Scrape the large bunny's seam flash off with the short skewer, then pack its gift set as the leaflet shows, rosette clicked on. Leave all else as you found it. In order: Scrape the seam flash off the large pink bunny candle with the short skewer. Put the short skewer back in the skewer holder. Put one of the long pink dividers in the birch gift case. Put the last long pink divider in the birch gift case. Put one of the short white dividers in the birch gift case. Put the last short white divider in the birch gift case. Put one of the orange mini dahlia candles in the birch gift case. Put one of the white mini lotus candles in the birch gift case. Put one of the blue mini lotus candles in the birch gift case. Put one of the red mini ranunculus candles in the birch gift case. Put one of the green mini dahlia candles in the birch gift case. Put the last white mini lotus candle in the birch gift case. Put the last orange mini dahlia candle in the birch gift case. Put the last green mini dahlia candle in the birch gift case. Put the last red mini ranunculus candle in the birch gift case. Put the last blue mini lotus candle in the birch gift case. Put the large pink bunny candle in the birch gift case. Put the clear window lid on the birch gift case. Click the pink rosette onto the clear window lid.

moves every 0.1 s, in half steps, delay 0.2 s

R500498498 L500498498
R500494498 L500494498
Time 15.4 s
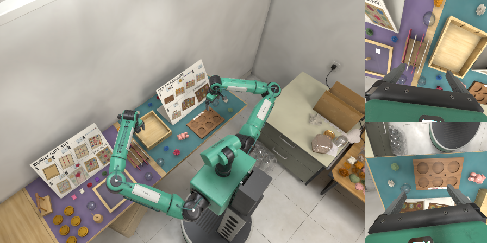C557 R544866523500600501435500424110e635834521 L422863463500600500565500576110e411822370

R501484496e498484500 L501486496e500490502
R501472496e498470500 L501474496e500476502
R501460496e496460501 L501460496e500464502
R500452498e495456503 L499450496e501460504
R500448498e495452503 L500448498e501456504
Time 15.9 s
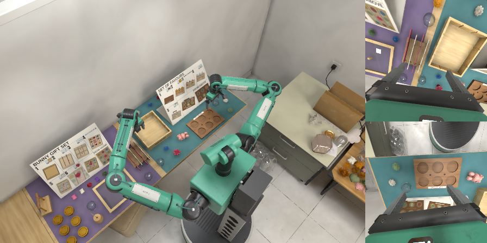C557 R544860523500600500435500424110e635829521 L422856462500600500565500576110e411817370

R500448498e496450501 L502452498e501456504
R501452496e498454500 L502454498e501458504
R501456496e498456500 L501456496e500460502
R502460498e498458500 L499460496e500462502
R500458498e496458501 L499460496e500462502
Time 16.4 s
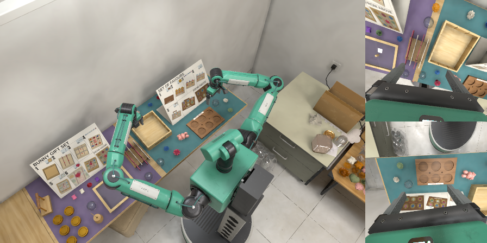C557 R544847523500600500435500424110e635817521 L422844463500600500565500576110e411805371

R499460496e496458503 L500460498e501464504
R501460496e496458501 L502458498e501462504
R502458498e498458500 L501460496e501462504
R502458498e496458501 L501460496e500464502
R499462496e496460503 L499462496e499466504
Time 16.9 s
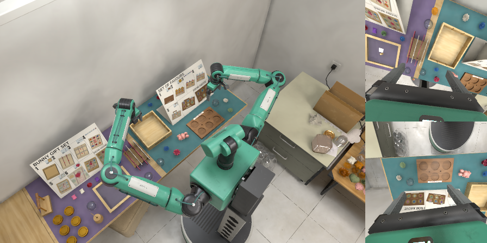C557 R544838524500600500435500424110e635807521 L422835463500600500565500576110e411794371

R499458496e496456503 L500458498e499462504
R500456498e498454500 L500456498e501458504
R502462498e498458500 L501462496e500462502
R501472496e500464500 L501474496e498470502
L501486496
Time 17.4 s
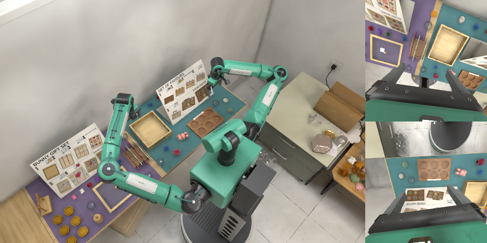C557 R544828524500600500435500424110e635796521 L422824463500600500565500576110e411784370

L500496498
hold
hold
L501496496
R501496496500500500490 L501496494500500500460
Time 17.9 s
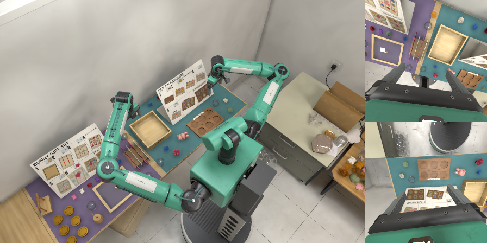C557 R544826524500600500435500424110e635794521 L422823463500600500565500576110e411782371

R489496488 L494498483500498500460
R475496479500502500500 L487498468500494500460
R458496466502504500500 L474498446502488500460
R448496456502506500500 L466498425502484500471
R436496446500508500500 L455498403500482500500e482504412
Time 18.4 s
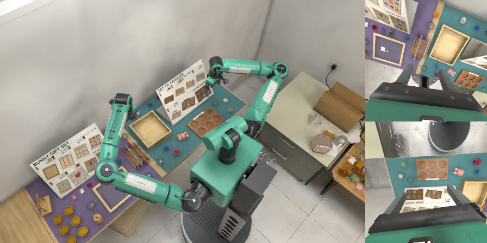C557 R540826520500600501434501425110e631789522 L419823457500600501561500579048e409782364

R428498439498508500500 L448498388498478500500e485504397
R423498436498508500500 L447496380500476500500e489510390
R419498435500508502500e405428505 L446498378500476500500e497518388
R415500434500508502500e398432501 L444498379500476500500e502518389
R416504432500510500500e393440498 L444498379500476498500e509520394
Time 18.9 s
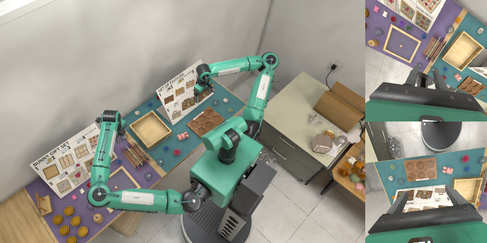C557 R520826505501600501429501430100e611771525 L406823428499600501545500590040e406785336

R421516437500510500500e395454495 L444498379498474498500e513522397
R427528442498510502500e399466494 L444498379498474500500e521524404
R442554455498510502500e412486498 L447496380498476500500e524524407
R461580469500510502500e426506505 L447496380498476500500e527526413
R478596482500510502500e439522511 L447498380498474500500e530526418
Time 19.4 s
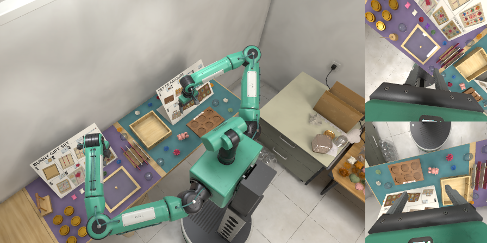C557 R500833489501600501423501437100e584760523 L391823396500600501523499597040e410791307

R490602490498510502500e448530513 L447500382500474500500
R494606493498508502500e450536514 L449512384500474500500
R495606495500508502500e451552520 L450528386498472500500
R492604493500508500500e452572526 L454556397498470500500
R492602493500510500500 L462580414498470500500
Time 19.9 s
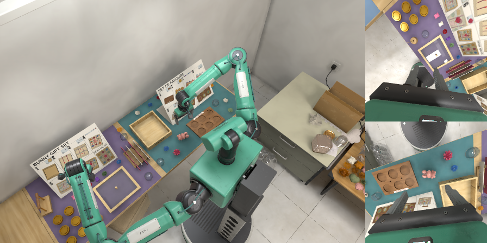C557 R495864485500600501417501444100e570768527 L375828361500600501496499600040e420799286

R495596495500508502500e459566517 L472598434498470502500
R495590495500508502500e467576519 L482608453498472502500
R497576496 L490600469500478502500
R497564496500506500500 L496586482500482500500
R497548496 L498564488500488500500
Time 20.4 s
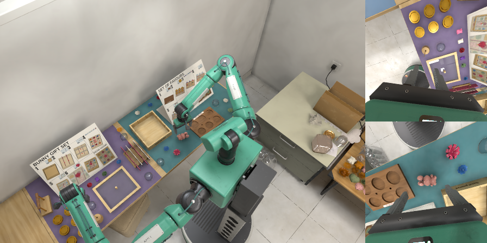C557 R493886484501600500414501449100e560787532 L368852348500600500473500596040e427807276

R500534498500504502500 L500544492500492500500
R502518500 L501520496
L504504499500498502500
hold
hold
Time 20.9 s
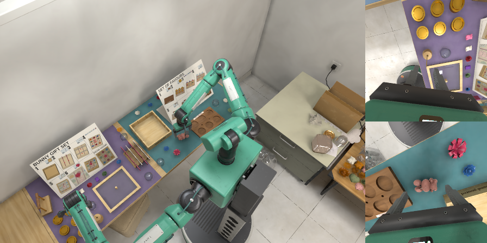C557 R492894483500600501412500452100e556792532 L367863346500600500466500594040e428809275

hold
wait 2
L504494501
R504496501
L504494501
hold
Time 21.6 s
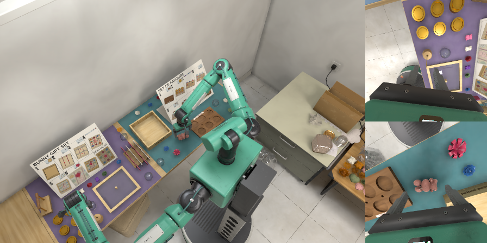C557 R493894483500600501412500452100e556791532 L368862346500600500466500594040e428809274

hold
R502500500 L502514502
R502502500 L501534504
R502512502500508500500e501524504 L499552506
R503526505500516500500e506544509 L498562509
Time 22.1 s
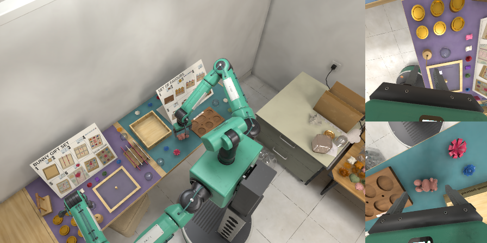C557 R493894483500600501412500452100e556791532 L368866347500600500466500594040e428809275

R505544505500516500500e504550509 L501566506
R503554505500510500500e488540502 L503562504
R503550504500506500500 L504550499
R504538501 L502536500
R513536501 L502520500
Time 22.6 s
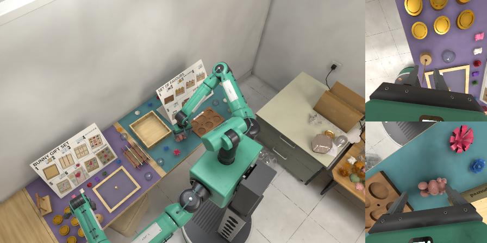C557 R492903484498600500408498461101e556801533 L367882348500600500466500594040e426810277

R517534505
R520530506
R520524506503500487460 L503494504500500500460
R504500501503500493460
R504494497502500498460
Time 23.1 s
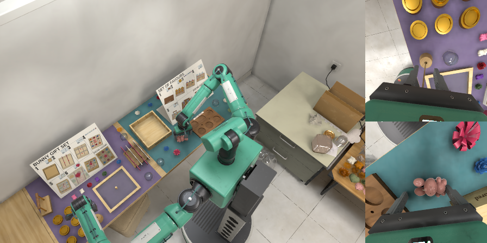C557 R493908485499600500408499462088e556804534 L367885348500600500466500594019e426811277

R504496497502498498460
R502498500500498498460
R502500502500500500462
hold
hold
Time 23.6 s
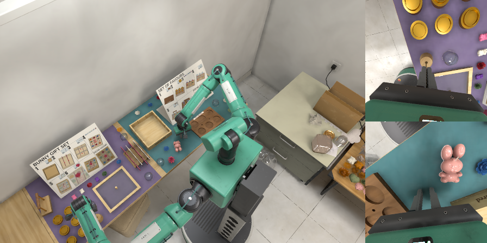C557 R493908484500600500408500461000e555804533 L367885348500600500466500594002e426811277

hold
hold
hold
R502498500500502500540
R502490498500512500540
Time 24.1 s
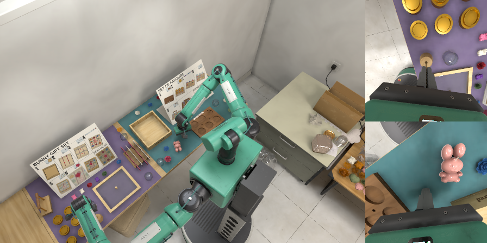C557 R493908484500600500408500461000e555804533 L367885348500600500466500594002e426811277

R499480494500522500540
R498470490500536500540
R495462487500546500540
R495458485500552500540
R495456485500554500500
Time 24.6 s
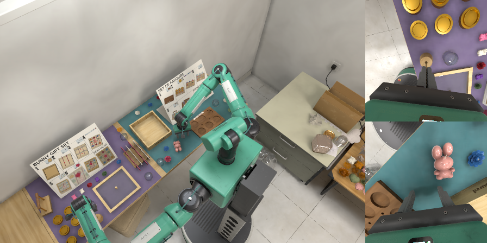C557 R492901482500600500400500490090e556802533 L367885348500600500466500594002e426811277

R497456486500554500500e495478495
R495458485500554500500
R494464479500554500500
R493472475500554500500
R487484468500554500500
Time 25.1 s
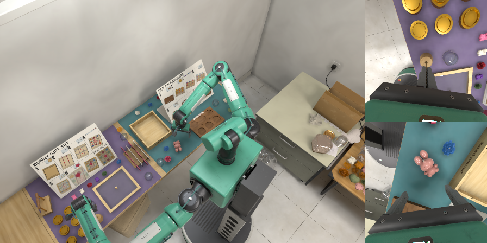C557 R489891477500600500408500540100e555797532 L367885348500600500466500594002e426811277

R484496462500556500500
R484502462500556500500e458502486
R486506464500554500500
R490514471502552500500
R493522477500548500500
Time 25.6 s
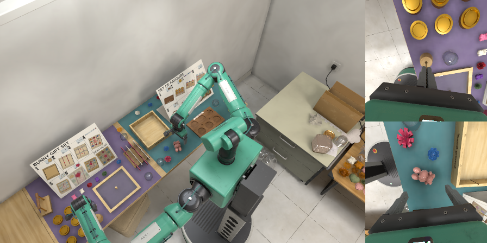C557 R485890467500600500439500580100e546797529 L367885348500600500466500594002e426811277

R497522486500538500500
R499518494500528500500
R500510498
R502504500500504500500
R504500499
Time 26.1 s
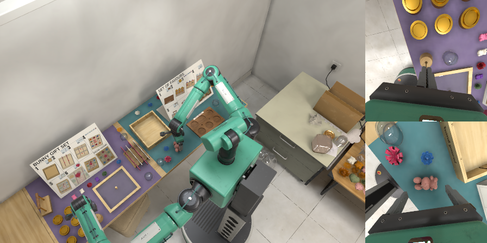C557 R484895465501600500462500593100e541801528 L367885348500600500466500594002e426811277

hold
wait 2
R500508498500510502500
R499522496500520502500
R499540496500520500500e485524495
R500548498500514500500
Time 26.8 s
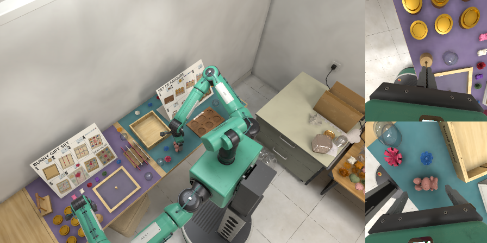C557 R484897464500600500467500594100e540803528 L367885348500600500466500594002e426811277

R500546498
R502536500
R502520500
hold
hold
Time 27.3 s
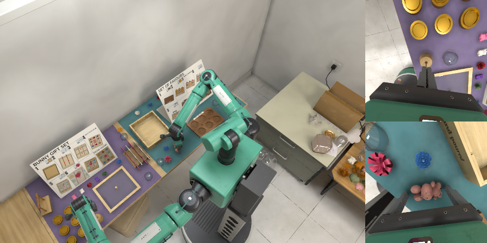C557 R483908464500600500475500597100e537810526 L367885348500600500466500594002e426811277

hold
R502500502500502500497
R502502502
R502502500500500500497
hold
R502498500500500502497
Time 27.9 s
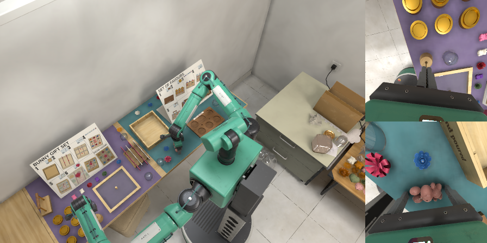C557 R483908464500600500475500597094e537810526 L367885348500600500466500594002e426811277

hold
R502498502500500500497
hold
R502498500500500500497
hold
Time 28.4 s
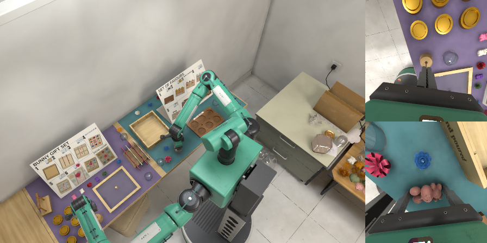C557 R483908464500600500475500597088e537810526 L367885348500600500466500594002e426811277

R504500499500500500497
hold
R502498500500500500497
hold
R502498502500500500497
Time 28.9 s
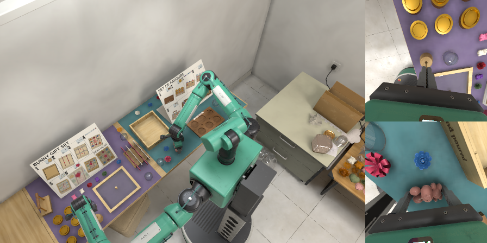C557 R483909464500600500475500597079e537810526 L367885348500600500466500594002e426811277

hold
R502500502500500500497
R502500500
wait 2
R502500500498500502490
R502500500498500502490
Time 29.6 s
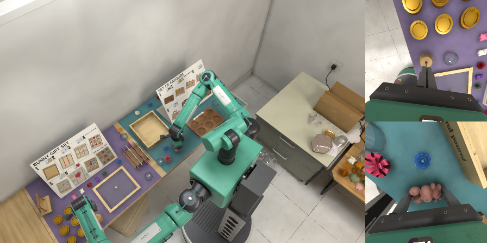C557 R483908464500600500475500597079e537810526 L367885348500600500466500594002e426811277

R504500499500500500490
hold
hold
hold
R502490500 L504484501
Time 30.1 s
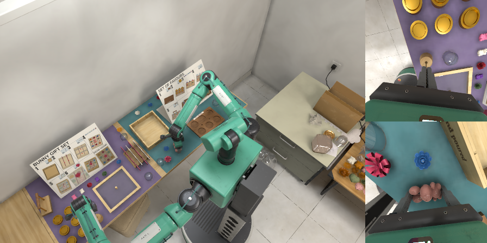C557 R483908464500600500475500597077e537810526 L367885348500600500466500594002e426811277

R502480500 L504468501
R502466502 L502446500
R502456500498500502500 L504432499500500498500
R500454498489496515500e535480513 L511420506506496489500
R497458495479492527500e567490527 L522416516513490475500e494486509
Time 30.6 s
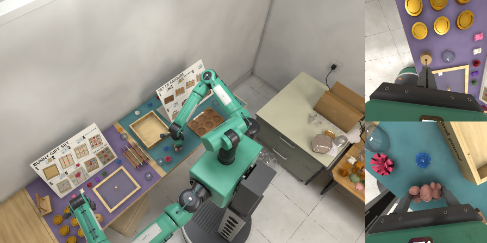C557 R483901464498600499475501597077e539807527 L367873348501600501466500594002e427810276

R495458495474490534500 L544424534519486465500
R494456493473490536500 L566438554521484463500
R494456493473490538500 L588464570521484461500
R492454493473492538500 L603482581522486461500
R492454493471492537500e585516515 L610492587524486460500
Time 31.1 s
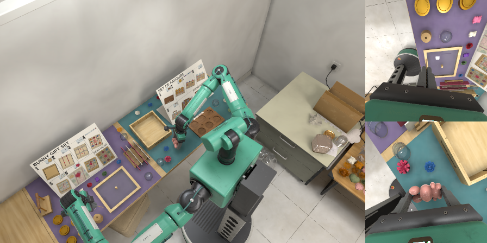C557 R481890462469592475464513592077e560807535 L383858361530593520453496588002e426808277

R494454491471490537500 L613494591524484458500
R496452493473490538500 L613492591524484458500
R498454492473490536500 L613494591522484459500
R496450493471490537500 L613492591522484461500
R496450493471490537500 L611490591524482460500
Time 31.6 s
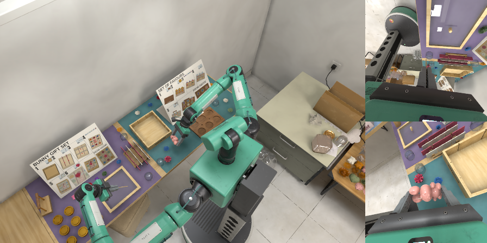C557 R479879460448570452451521585077e581812537 L408857382554573541442498581002e425809278

R499450494473490538500 L609488590524482460500
R499448494473490538500e535544491 L608490588522484459500e481508524
R499448496473490538500e555602478 L608490588522484459500
R497448496473490538500 L599488586523482463500
R498460500474492534500 L581492567518486470500e480526533
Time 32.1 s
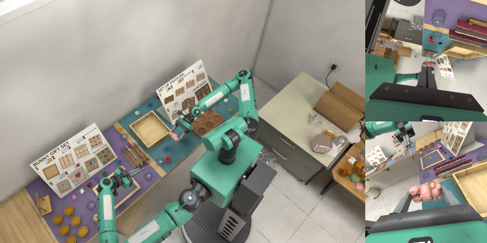C557 R478865459435535432436523573077e595825536 L439853408568536564430506571001e421811284

R496474499479494527500 L558496545512490479500e488544523
R489486496486496519500 L544496536511492483500e495556513
R488490492489496517500 L541498532509494484500e495560517
R487490497487496517500 L546496535510494481500e498568519
R487490497487494517500 L554494544512492481500e501582524
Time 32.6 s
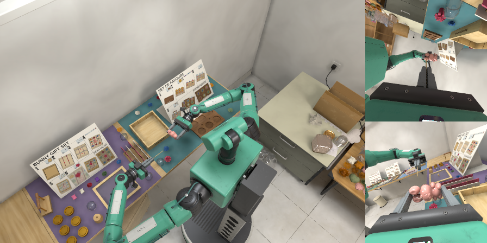C557 R476860459434512426429520567076e600847529 L452853420568517571427512567002e418822290

R489494498489496515500 L552494542512490481500e505582525
R496496499494498509500 L539494533509492484500e506566521
L524494519506496491500e504542518
L514496507503498495500
hold
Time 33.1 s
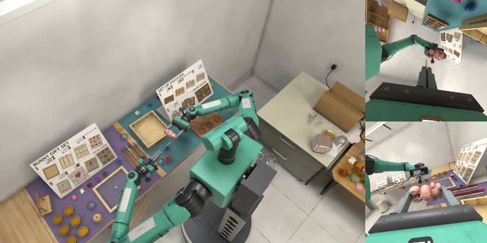C557 R473859458435500424425517564076e599857525 L462851429565501576425517564002e419839295

hold
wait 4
R501500496 L502500498
hold
hold
hold
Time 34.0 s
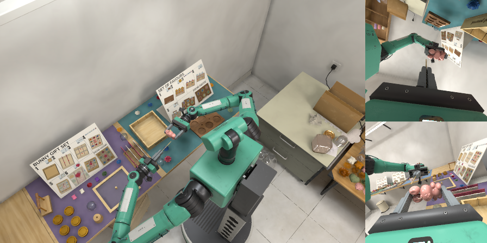C557 R473859458436500424425517564076e598857525 L463851429564500577425517563002e419840295

L506508507498500502504e500516510
L508516517e500528520
L506518519500502500500e501534522
L506514519e501530522
L512510518e500526520
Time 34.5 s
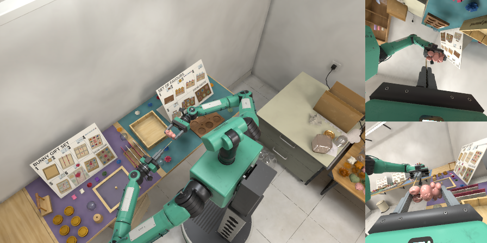C557 R473859458435500424425517564076e598857525 L464854432565500576425517564002e419845298

L518500519e499522523
L521498520e499522523
L523498522e501528524
L523500522e503530526
L521500520e503528524
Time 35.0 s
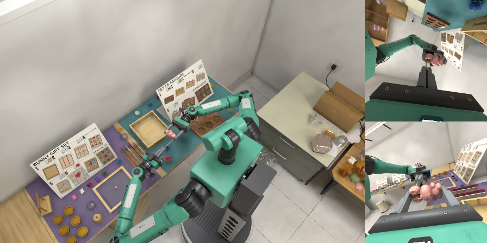C557 R473859458435500424425517564076e599857525 L467855438565500576425517564002e419851304

L513498512e503518516
Le501508506
hold
hold
L511502512e501514516
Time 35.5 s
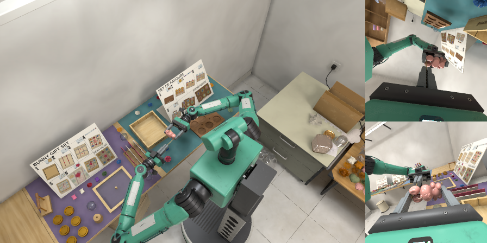C557 R473859458436500424425517563076e598857525 L470855441565500576425517564002e420855307

L519506525e504528530
L523504530e499524537
L520500528498498502500e495512536
L518498527e491504535
L517498521e492504530
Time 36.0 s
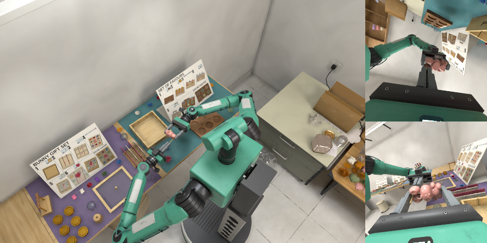C557 R473859458435500424425517564076e599857525 L474856447565501576425517564003e420860313

L501498506e498502511
L485498489e501496487
L475498477e505494474
L470500474e506494470
L470498474e508494470
